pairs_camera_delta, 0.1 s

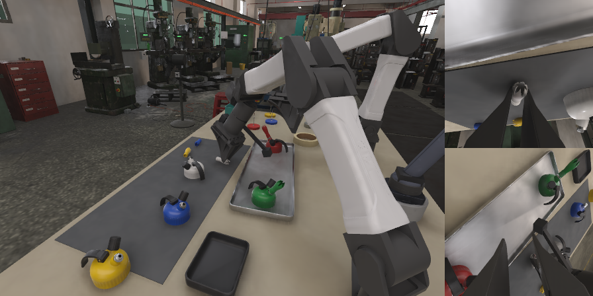R 215 -62 683, -37 91 -18, -44 -34 -83, 33. L 12 35 734, -47 70 54, -63 16 -76, 16. Camera 363, 1 -90 -43

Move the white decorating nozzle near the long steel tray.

L: position x=+0 y=+0 z=+0 grip=+17
